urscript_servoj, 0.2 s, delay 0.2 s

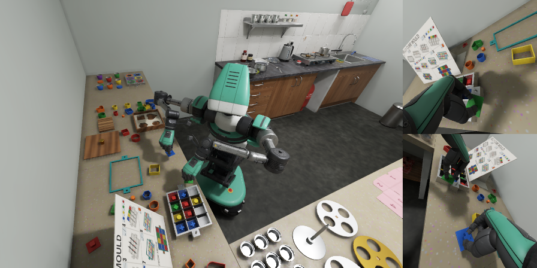R joints 116 83 -78 140 81 -73 41, 455 -208 75, -2 -1 -100, 95 31 -2, 5, tips 15 32 124, 16 59 125, 7 45 63, -10 42 56, -22 41 51. L joints 123 31 -90 109 69 -77 69, 556 -11 77, 0 -1 -100, -98 22 0, 6, tips 16 -32 124, 16 -60 125, 7 -45 63, -10 -43 56, -22 -42 51. Torso joints 96. Base. Camera 1048 289 854, -69 -35 -64, -50 86 7
servoj([2.0191, 1.4550, -1.3602, 2.4374, 1.4124, -1.2816, 0.7159]) # right
rq_move(242) # right
set_thumb([0.015, 0.032, 0.124]) # right
set_index([0.016, 0.059, 0.125]) # right
set_middle([0.007, 0.045, 0.063]) # right
set_ring([-0.010, 0.042, 0.056]) # right
set_little([-0.022, 0.041, 0.051]) # right
servoj([2.1523, 0.5324, -1.5777, 1.9030, 1.2046, -1.3512, 1.2120]) # left
rq_move(240) # left
set_thumb([0.016, -0.032, 0.124]) # left
set_index([0.016, -0.060, 0.125]) # left
set_middle([0.007, -0.045, 0.063]) # left
set_ring([-0.010, -0.043, 0.056]) # left
set_little([-0.022, -0.042, 0.051]) # left
set_torso([0.096])
set_base([0.000, 0.000, 0.0000])

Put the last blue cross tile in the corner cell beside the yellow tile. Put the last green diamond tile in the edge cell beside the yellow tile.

servoj([2.0323, 1.0260, -1.4112, 2.3171, 1.2090, -1.4774, 1.1676]) # right
rq_move(255) # right
set_thumb([0.016, 0.043, 0.121]) # right
set_index([0.018, 0.048, 0.121]) # right
set_middle([0.007, 0.045, 0.062]) # right
set_little([-0.021, 0.041, 0.051]) # right
servoj([2.1282, 0.6455, -1.5903, 1.7918, 1.1739, -1.3606, 1.1721]) # left
rq_move(255) # left
set_thumb([0.017, -0.043, 0.121]) # left
set_index([0.017, -0.049, 0.122]) # left
set_ring([-0.010, -0.044, 0.055]) # left
set_little([-0.021, -0.041, 0.051]) # left
set_torso([0.097])
set_base([0.000, 0.000, 0.0003])
